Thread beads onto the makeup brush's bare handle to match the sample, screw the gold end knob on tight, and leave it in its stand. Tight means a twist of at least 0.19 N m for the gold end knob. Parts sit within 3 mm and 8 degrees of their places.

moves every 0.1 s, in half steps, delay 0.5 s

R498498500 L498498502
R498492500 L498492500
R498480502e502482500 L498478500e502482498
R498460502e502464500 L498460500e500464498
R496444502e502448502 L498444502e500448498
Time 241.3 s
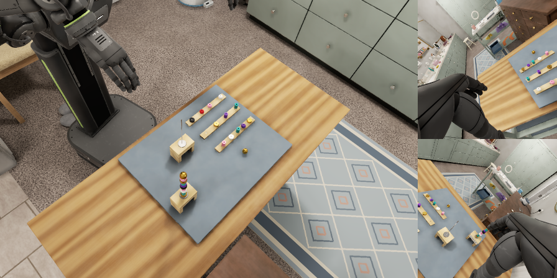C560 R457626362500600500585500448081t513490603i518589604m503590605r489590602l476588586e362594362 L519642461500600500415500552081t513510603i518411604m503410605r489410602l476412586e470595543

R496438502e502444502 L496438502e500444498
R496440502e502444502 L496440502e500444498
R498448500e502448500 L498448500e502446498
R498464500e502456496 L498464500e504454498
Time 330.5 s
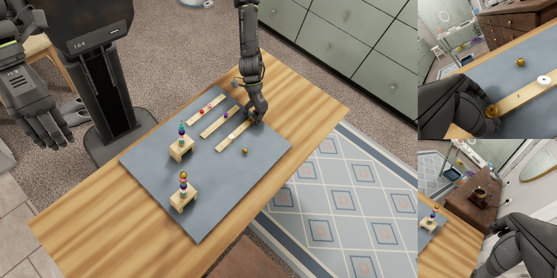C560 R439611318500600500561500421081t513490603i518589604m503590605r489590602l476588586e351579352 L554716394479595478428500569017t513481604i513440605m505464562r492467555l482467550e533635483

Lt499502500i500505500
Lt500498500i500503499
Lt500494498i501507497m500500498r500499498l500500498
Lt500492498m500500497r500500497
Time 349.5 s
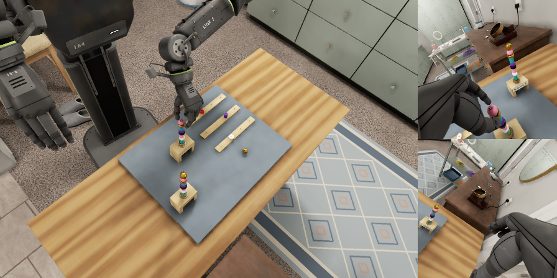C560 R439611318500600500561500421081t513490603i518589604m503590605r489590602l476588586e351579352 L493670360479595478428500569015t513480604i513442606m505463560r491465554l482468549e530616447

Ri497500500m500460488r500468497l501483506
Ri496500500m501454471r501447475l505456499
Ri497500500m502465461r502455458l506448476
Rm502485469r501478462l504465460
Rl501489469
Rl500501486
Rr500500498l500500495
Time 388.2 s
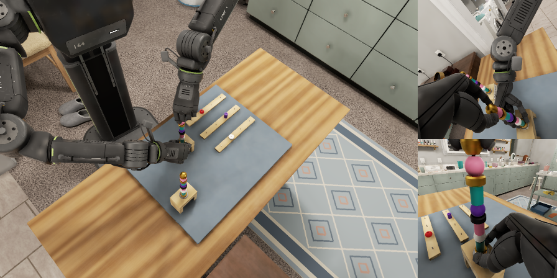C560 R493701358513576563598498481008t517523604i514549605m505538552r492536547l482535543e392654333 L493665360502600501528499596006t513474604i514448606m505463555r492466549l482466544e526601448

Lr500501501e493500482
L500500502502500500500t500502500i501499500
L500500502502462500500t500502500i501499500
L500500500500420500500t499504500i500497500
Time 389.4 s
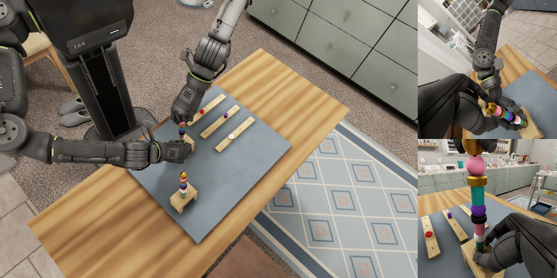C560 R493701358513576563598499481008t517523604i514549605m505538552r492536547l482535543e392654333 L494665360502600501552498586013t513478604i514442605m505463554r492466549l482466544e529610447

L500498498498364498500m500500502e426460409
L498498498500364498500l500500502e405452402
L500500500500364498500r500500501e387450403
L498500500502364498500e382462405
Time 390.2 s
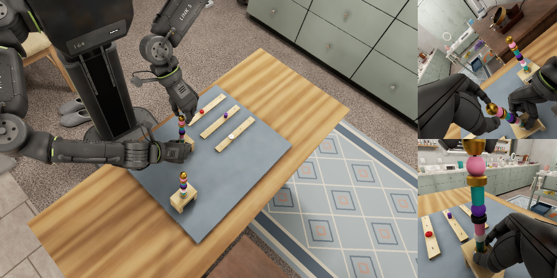C560 R493701358513576563598499481008t517523604i514549605m505538552r492536547l482535543e392654333 L493665360499600500423499564014t513479604i513442605m505464562r492466555l482467549e512588433

hold
hold
hold
hold
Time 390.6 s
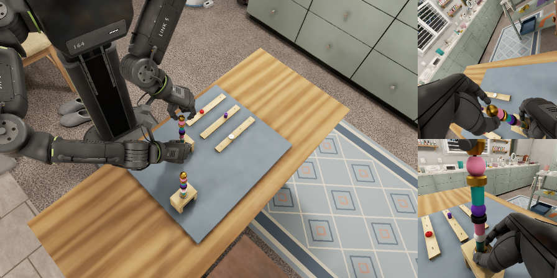C560 R493701358513576563598498481008t517523604i514550605m505538552r492536547l482535543e392654333 L494665360500600500402500481014t513479604i513442605m505464562r492466555l482467550e493582419

L500500500502502500500t500497500i500503500
Lt500496500i500505500
L502500502500504500500t500496500
L502500502500510500500t500496500i500505500
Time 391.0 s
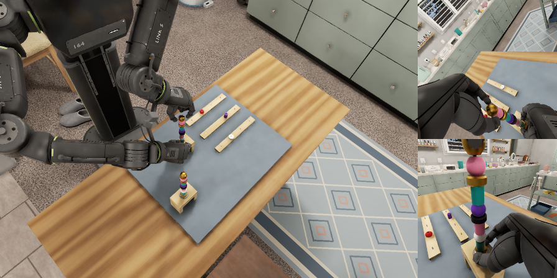C560 R493701358513576563598498481008t517523604i514550605m505538552r492536547l482535543e392654333 L493665360500600499407500463014t513479604i513442605m505464562r492466555l482467550e486583415

L502500502500546500500i501505500e532496524
L502500502500586500500t500499500i500502500
L502500504500618500500t500494498i501507498m500500499r500500499l500500499e574486563
L500500504500630502500t501488496i502511496m500500497r500500497l500500498e599504576
L500500502500634502500t500485495i502514495l501500498e614522585
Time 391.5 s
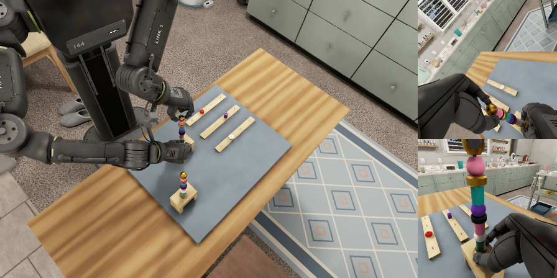C560 R493701358513576563598498481008t517523604i514550605m505538552r492536547l482535543e392654333 L493665360500600500407500464009t513476604i513445605m505464562r492466555l482467550e485583414

L500500502498634502500m500500497l501500498e620542590
L500498502498634500500t500486496i503515495m500500497r500500498l501500498e612552595
L500500502498634500500r500500498l500500498
L500500502498634500500m500500497r500500498l500500498e588568584
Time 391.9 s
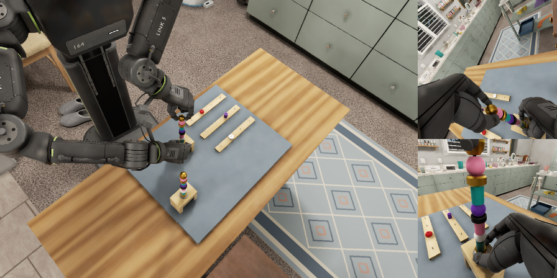C560 R493701358513576564598498481008t517524604i514550605m505538552r492536547l482535543e392654333 L493665360500600500400500502008t513476605i513447606m505463562r492466555l482467550e492581420

L502500502498634502500
L502500502498630502500m500500498r500500498l500500498e566584556
L504500500498626502500m500500498r500500498e556602532
L502500500498626502500
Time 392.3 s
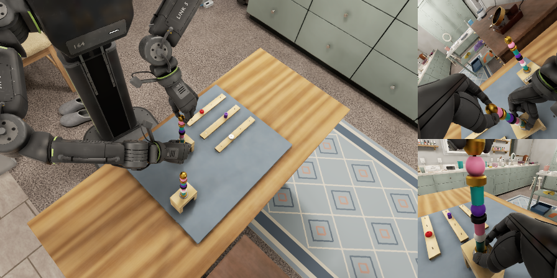C560 R493701358513576563598498481008t517523604i514550605m505538552r492536547l482535543e392654333 L493665360500600501424499565006t514474604i513448605m505463559r492466553l483467548e511586435

L502500500500630502500
L500500500500634504500m500499499r499499499l500499499
L500500500500632504500t501488496i501513495e491570430
L498500500498600504500t500495499i500506499r500500499
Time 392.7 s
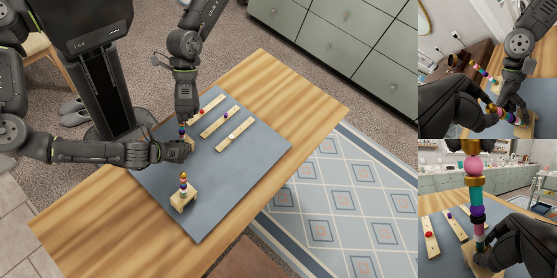C560 R493701358513576563598498481008t517523604i514549604m505538552r492536547l482535543e392654333 L493665360501600501501499600006t513473604i514447606m506463555r492466550l482467545e524596447

Lt500501500i500499500m500501501r501501501l500501501
hold
L500500502500500500500t500502500i501499500
L502500502500464500500t500502500i500498500e505480522
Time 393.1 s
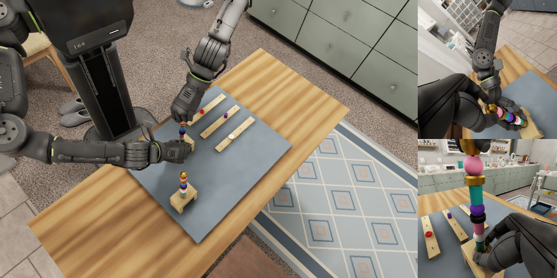C560 R493701358513576563598499481008t517523604i514549604m505538552r492536547l482535543e392654333 L493665360502600501568498573006t513474604i514447606m506463553r492466548l482467544e530614446

L502500500500420498500t500504500i500497500
L502498502500386498500t500503500
L498498502498372500500e493410553
L498498502498372502500m500500501r500500501l500500501
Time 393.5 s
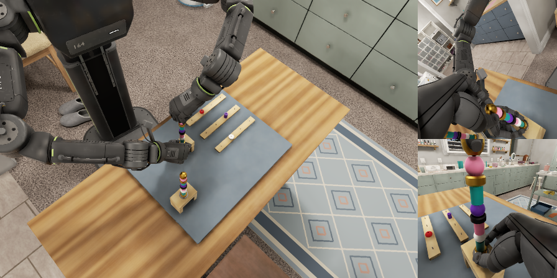C560 R493701358513576563598499481008t517523604i514549605m505538552r492536547l482535543e392654333 L493665360500600500593500537008t513475604i514445606m506463554r492467549l482467544e528619439

L496498502498374502500m500500503e462394506
L496498502498374502500i499500499m500500505r499500503l500500501e461422485
L498498500498370500500t500501500m500500505l500500501
L500498498498368500500m500500504l500499503
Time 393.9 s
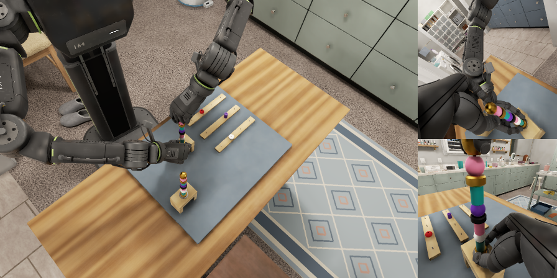C560 R493701358513576563598499481008t517523604i514549604m505538552r492536547l482535543e392654333 L494665360502600501574498567013t513478604i514442606m506463554r493467549l482467544e529614445

L500498498498364498500r500500502e443462424
L500498498498364498500m500500502e426460409
L498498498500364498500r500500502l500500501e405452402
L500498498500364498500l500500501e387450403
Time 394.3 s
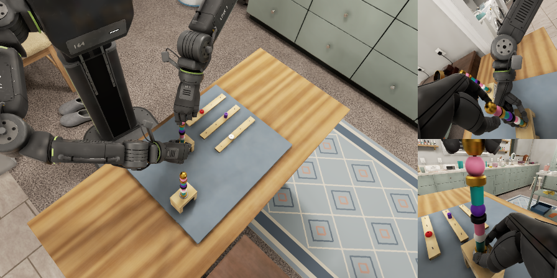C560 R493701358513576563598499481008t517523604i514549605m505538552r492536547l482535543e392654333 L493665360501600501518499598013t513479604i514442606m506464556r493467550l482467545e524597448

L498500500502364498500r500499502l501501502e382462405
L498500502502364498500e378474412
L498500502502366498500m500500501e382490417
L496498500502392498500e404498438
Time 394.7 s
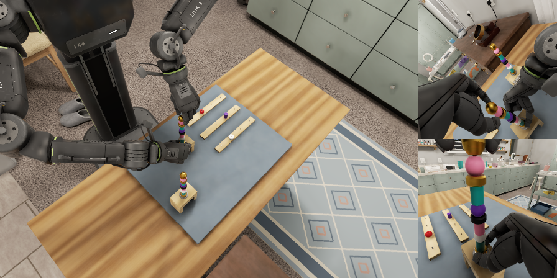C560 R493701358513576563598499481008t517523604i514549604m505538552r492536547l482535543e392654333 L493665360499600500437499578014t513479604i513442605m506464561r492467553l482466548e516590437

L494498498500434500500
L496498500
hold
hold
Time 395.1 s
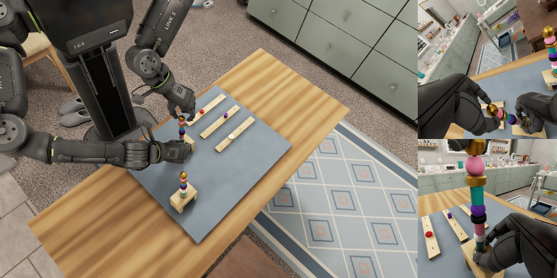C560 R493701358513576563598498481008t517523604i514550605m505538552r492536547l482535543e392654333 L493665360499600500401499511014t513479604i513442605m506464562r492466555l482467550e498583422

hold
L500500500502502500500t500497500i500502500
Lt500496500i500504500
L500500502500504500500t500496500
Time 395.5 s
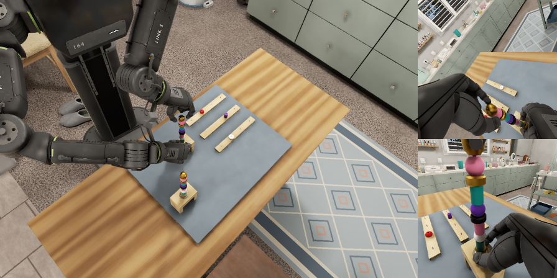C560 R493701358513576564598498481008t517523604i514550605m505538552r492536547l482535543e392654333 L493665359500600500407500464014t513479604i513442605m506464562r492466555l482467550e486583415

L500502502500510500500t500496500i500504500
L502502502500546500500t500496500i500504500e531496522
L502500502500586500500t500501500
L502500504500618500500t500496499i501504499m500500499e576486563
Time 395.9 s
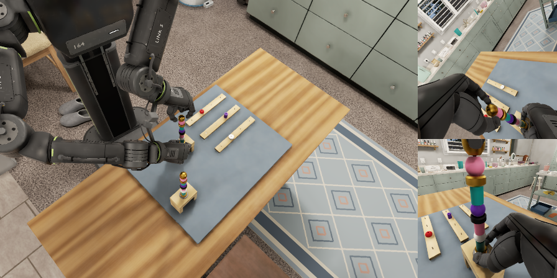C560 R493701358513576563598498481008t517523604i514550605m505538552r492536547l482535543e392654333 L493665360500600500407500463012t513478604i513443605m506464562r492466555l482467550e485583415

L500500504500630502500t500490497i501509497m500500498r500500498l500500498e601504576
L500500502500634502500t501484495i502512496m500500497e614522585
L500500502498634502500t500485495m500500497r500500497e620542590
L500498502498634500500i502514495m500500497l501500498e612552595
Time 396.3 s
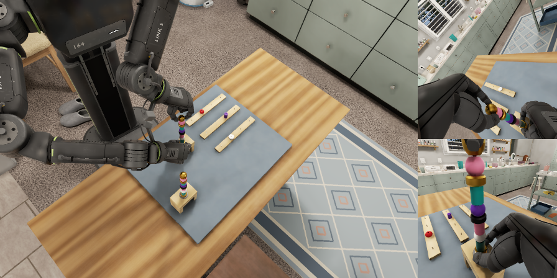C560 R493701358513576564598498481008t517524604i514550605m505538552r492536547l482535543e392654333 L493665360500600500403500477008t513475605i513446605m506464562r492466555l482467550e486582415

L500500502498634500500m500500497r500500498
L502500502498634500500r500500498l501500498e588568584
L502498502498632502500m500500497r500500498l500500498
L502498500498628502500e564584552
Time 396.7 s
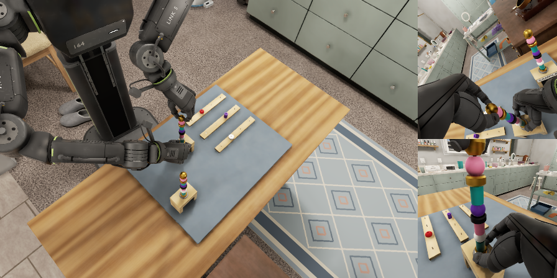C560 R493701358513576563598498481008t517523604i514550605m505538552r492536547l482535543e392654333 L493665360500600501413500549006t514474604i513447605m506464560r492466554l482467549e501582427

L502498500498626502500t500487496m500500497r500500498l500500498e556604532
L502500498498626502500
L504500500500630502500
L502500500500632504500m500499499r499499498l500499499
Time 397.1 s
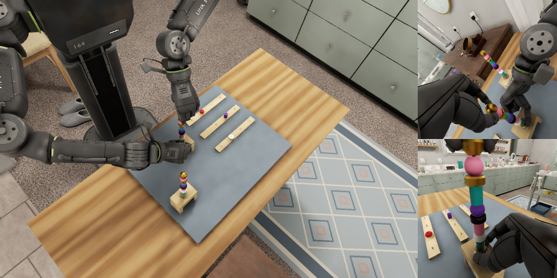C560 R493701358513576563598498481008t517523604i514549604m505538552r492536547l482535543e392654333 L493665360501600501473499596005t513473604i513447605m506464557r492466551l483467546e518591442

L500500500500632504500t500489497i502512496r500499499e489564431
L498498500498600504500t500495499i501505499
Lt500501500i500499500m500501501r500501501l500501501
Lt500501500i500499500
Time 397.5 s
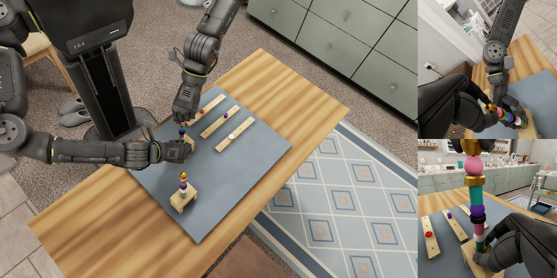C560 R493701358513576563598498481008t517523604i514549604m505538552r492536547l482535543e392654333 L493665360502600501545499589006t513473604i513447605m506463554r492466549l483467544e528606449

L500500502500500498500t500502500i500499500
L500500502500464498500t500502500i500499500
L500502500500420498500t500503500i500498500e511462549
L500500502500386500500
